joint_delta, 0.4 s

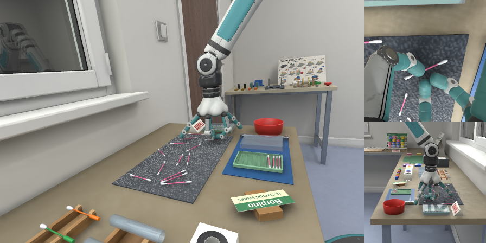R joints -11 40 103 -1 38 -121, 583 102 9, 0 -1 -100, -68 73 0, 13, tips 0 -14 132, 113 -36 129, 9 11 132, -9 12 133, -112 -36 129. Torso joints 588. Base. Camera 300 669 246, 57 -78 -25, -82 -57 -11

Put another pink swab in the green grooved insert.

R501504503504489503501t500500500i500500500m500500501r500500501l500500500 B500500500
